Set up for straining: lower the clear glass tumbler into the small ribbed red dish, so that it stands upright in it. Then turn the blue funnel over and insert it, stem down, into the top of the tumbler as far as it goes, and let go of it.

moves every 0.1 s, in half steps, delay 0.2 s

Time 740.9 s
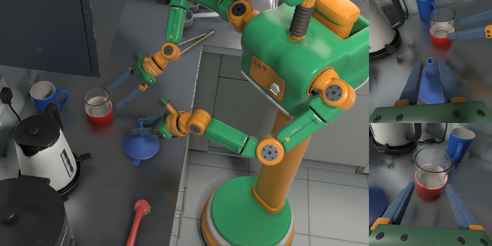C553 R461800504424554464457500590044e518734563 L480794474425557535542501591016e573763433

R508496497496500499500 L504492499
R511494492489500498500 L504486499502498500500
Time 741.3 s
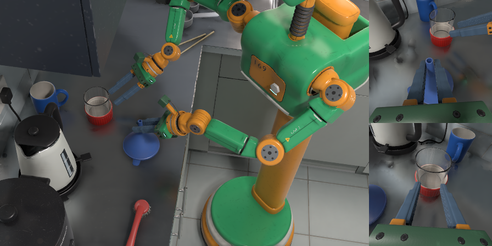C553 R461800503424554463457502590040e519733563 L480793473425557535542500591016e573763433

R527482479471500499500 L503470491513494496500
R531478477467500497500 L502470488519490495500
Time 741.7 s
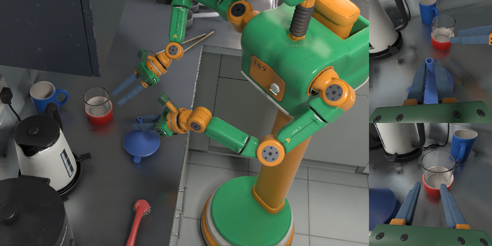C553 R465797500425548454458520589040e520733564 L480788472426556536539492592016e572762431

R535478476467498497500 L503482479533484491500
R535480476471498497500 L503488479533484491500
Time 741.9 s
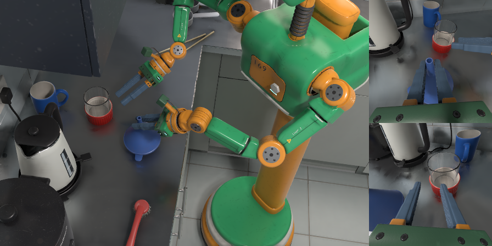C553 R468795498425544450459528587040e520733565 L480786471425555537535484592016e573762431

R531480479473498496500 L503492479533484489500
R529478479475498496500 L505494479531484489500
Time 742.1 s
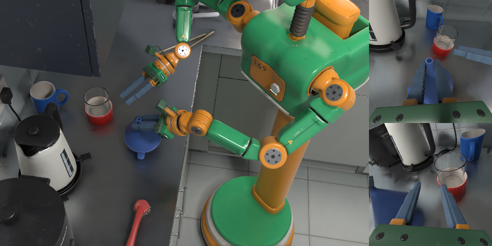C553 R471792495426538445459539582040e520733565 L480784469425553540529472592016e573762430

R529480479477498496500 L505496479531482489500
R531480479477498496500 L505498479533482491500
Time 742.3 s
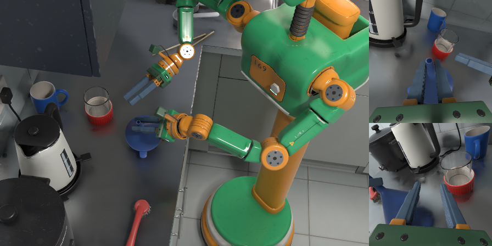C553 R474790493427534441459548578040e521733565 L480783467425552542522460589016e574763430

R531482479479498493500 L504500477533484491500
R529482479479496493500 L504500477533484491500
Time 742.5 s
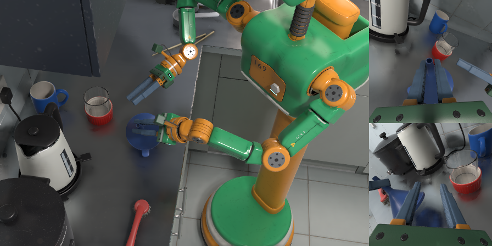C553 R477788491428530438460555573040e520734565 L481782464425550543514449585016e575764429

R527480479479496493500 L504502477533484489500
R527480479479498493500 L504506477533484489500
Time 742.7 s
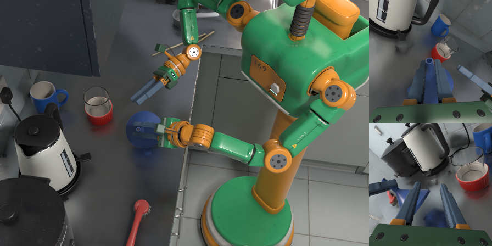C553 R480786489429526435461562568040e520734565 L481783462424547544508439579016e576765429

R527480477480498491500 L506506477531484489500
R527480477480496491500 L506508477531482489500
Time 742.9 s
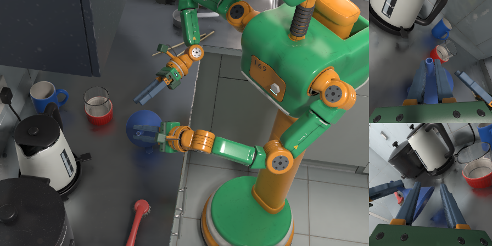C553 R483784487430523432462568562040e520735564 L481783460423545545500429571016e577766429

R526480475480496489500 L506510477533482491500
R524482476482496489500 L508512476533484491500
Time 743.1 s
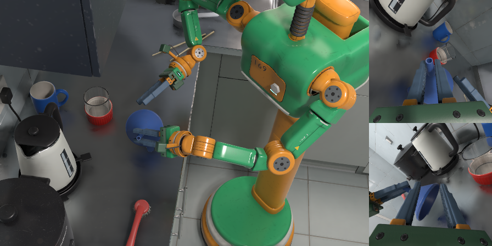C553 R485782485431520431464574557040e520735564 L481784457423543546493422562016e578767429

R522482476482498487500 L508512474533484491500
R522482476479498483500 L508514474533484489500
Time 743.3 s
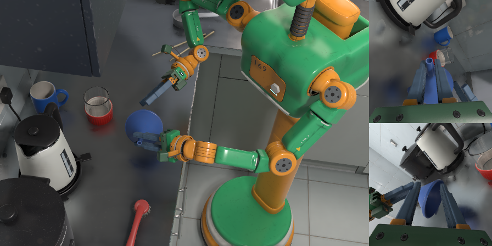C553 R488780482433517428467581550040e519736563 L482785454421540546485414549016e580768429

R518484475481498481500 L508512472531484489500
R514486475483498481500 L510512472529486491500
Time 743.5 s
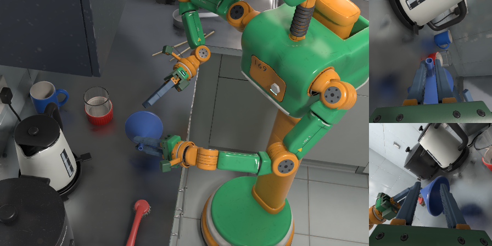C553 R490778479434516426472585544040e519737563 L482787452420537546479409537016e581769430

R509490480483498483500 L508508476525488492500
R506494485485500484500 L507504479521490492500
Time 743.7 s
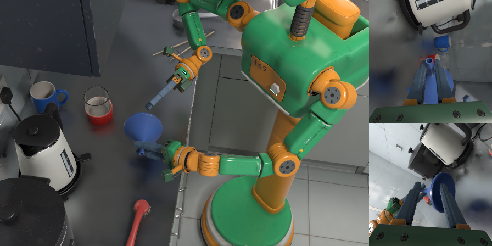C553 R492776477436516425478590538040e518737562 L483788449419536546473407525016e582770430

R502496489490500486500 L505500483515492495500
R501498494492500489500 L506500487510494498500
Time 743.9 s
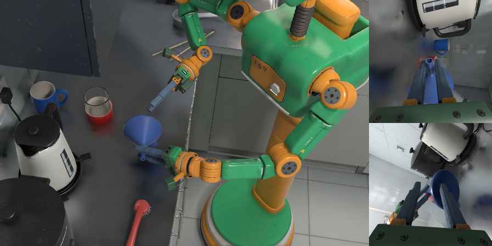C553 R492775475437515424482593533040e518737562 L483789447418534546471406518016e583770429

L505500493506496499500
hold
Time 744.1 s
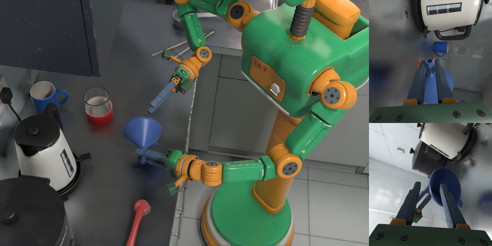C553 R492775474438516423488595529040e518737561 L484789445417533545468406511016e583770429

hold
R496500488500500500500
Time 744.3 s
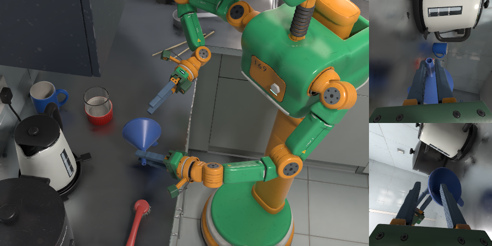C553 R492775474438516423490596527040e518737561 L484789444417532545468406508016e584770429

R490500475
R482502464498500498500 L502498500
